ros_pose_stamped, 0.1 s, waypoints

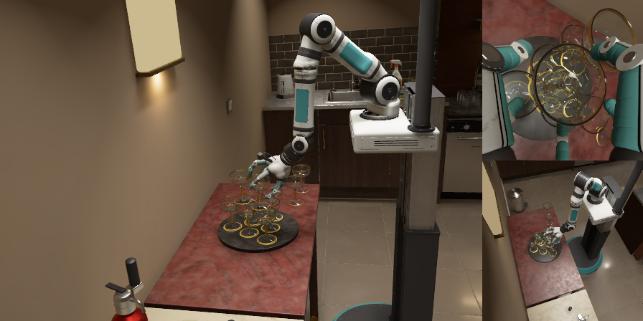R 516 123 250, 68 -17 -72, -44 -87 -21, 115, tips 0 -66 146, 60 -19 147, 40 55 146, -37 51 147, -60 -20 147. Camera 247 1717 954, 20 -92 -35, -98 -18 -8
pose: {position: {x: 0.5156, y: 0.1233, z: 0.2502}, orientation: {x: -0.891, y: 0.253, z: -0.376, w: 0.012}}
gripper: {position: 0.1151}
thumb: {thumb_x: 0.0000, thumb_y: -0.0660, thumb_z: 0.1463}
index: {index_x: 0.0595, index_y: -0.0192, index_z: 0.1467}
middle: {middle_x: 0.0395, middle_y: 0.0549, middle_z: 0.1464}
ring: {ring_x: -0.0372, ring_y: 0.0509, ring_z: 0.1465}
little: {little_x: -0.0597, little_y: -0.0197, little_z: 0.1470}

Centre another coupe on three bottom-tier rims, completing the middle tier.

pose: {position: {x: 0.5105, y: 0.1229, z: 0.2597}, orientation: {x: -0.892, y: 0.250, z: -0.375, w: 0.014}}
gripper: {position: 0.1129}
thumb: {thumb_x: 0.0000, thumb_y: -0.0645, thumb_z: 0.1466}
index: {index_x: 0.0598, index_y: -0.0191, index_z: 0.1467}
middle: {middle_x: 0.0379, middle_y: 0.0526, middle_z: 0.1465}
ring: {ring_x: -0.0373, ring_y: 0.0511, ring_z: 0.1467}
little: {little_x: -0.0604, little_y: -0.0198, little_z: 0.1469}
